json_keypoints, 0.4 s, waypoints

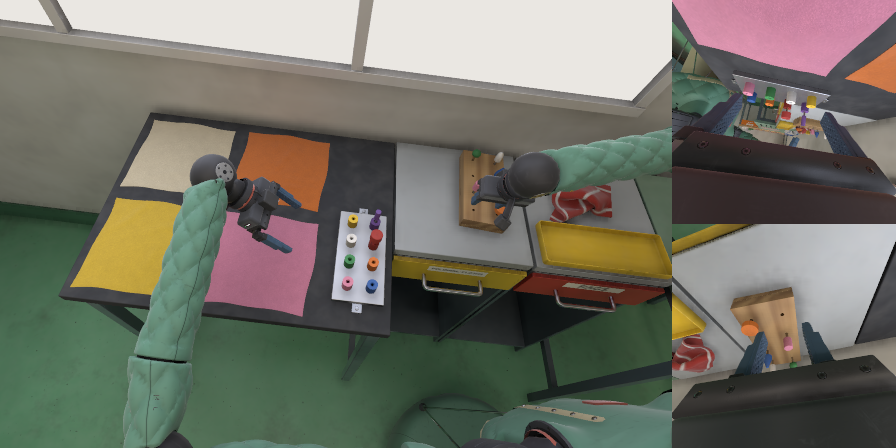R 622 33 975, 33 -10 -94, 31 95 0, 50. L 631 516 963, -22 -67 -70, 95 -31 0, 110. Base. Camera 196 549 1709, 49 -16 -86, -19 -98 7
{"right": {"points": [582.6, 45.2, 1088.3, 610.8, -0.3, 975.4, 632.5, 65.8, 975.6]}, "left": {"points": [657.7, 596.9, 1047.8, 693.0, 495.8, 963.2, 569.4, 536.1, 963.4]}, "base": [0.0, 0.0, 0.000]}

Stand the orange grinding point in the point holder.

{"right": {"points": [588.2, -24.1, 1069.6, 616.0, -70.0, 956.8, 637.9, -4.0, 956.7]}, "left": {"points": [657.9, 596.7, 1047.9, 693.1, 495.6, 963.3, 569.5, 535.9, 963.5]}}
